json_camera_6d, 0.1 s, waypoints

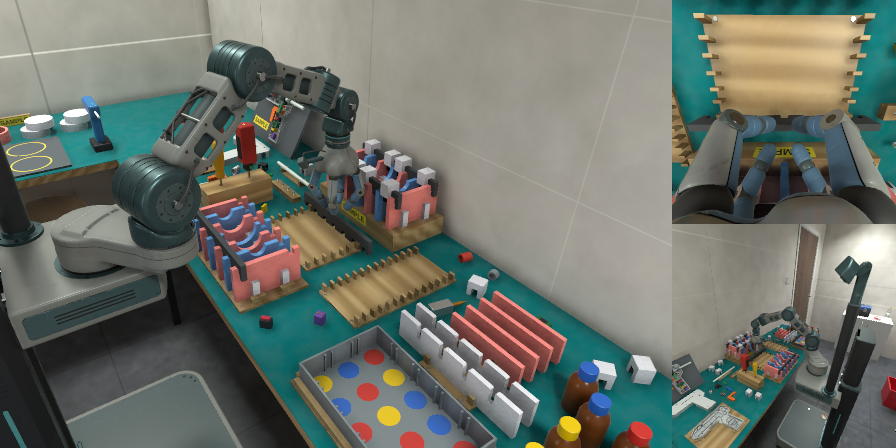R 1 -53 1263, -2 85 52, 20 -51 84, 37, tips 0 -28 157, 28 0 157, 0 28 158, -28 0 157. Base. Camera 699, 1 -85 -53
{"arm": {"position": [0.001, -0.053, 1.263], "rotation": [-0.980, -0.118, 0.159, 0.197, -0.512, 0.836], "gripper": 0.037, "thumb": [0.000, -0.028, 0.157], "index": [0.028, 0.000, 0.157], "middle": [0.000, 0.028, 0.158], "ring": [-0.028, 0.000, 0.157]}, "base": [0.000, 0.000, 0.000]}

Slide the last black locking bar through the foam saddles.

{"arm": {"position": [0.000, -0.042, 1.269], "rotation": [-0.980, -0.111, 0.164, 0.198, -0.514, 0.835], "gripper": 0.037, "thumb": [0.000, -0.027, 0.157], "index": [0.028, 0.000, 0.157], "middle": [0.000, 0.028, 0.157], "ring": [-0.028, 0.000, 0.157]}, "base": [0.000, 0.000, 0.001]}
